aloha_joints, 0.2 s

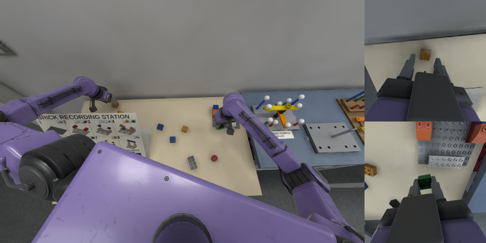R joints 41 23 118 94 -94 -118 67, 460 -65 83, 0 0 -100, 50 -87 0, 30. L joints 134 100 17 90 -85 -54 19, 400 582 61, 25 3 -97, 11 -99 0, 50. Torso joints 824. Base. Head 20 64. Camera 108 21 758, 41 15 -90, 34 -94 0
[2.339, 1.738, 0.290, 1.579, -1.485, -0.939, 0.333, 0.53, 0.710, 0.400, 2.067, 1.644, -1.643, -2.062, 1.171, 0.32, 0.824, 0.000, 0.000, 0.000, 0.351, 1.122]

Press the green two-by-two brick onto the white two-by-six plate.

[2.340, 1.737, 0.287, 1.578, -1.484, -0.937, 0.332, 0.53, 0.739, 0.405, 2.131, 1.501, -1.672, -1.993, 1.175, 0.01, 0.824, 0.000, 0.000, 0.000, 0.349, 1.121]
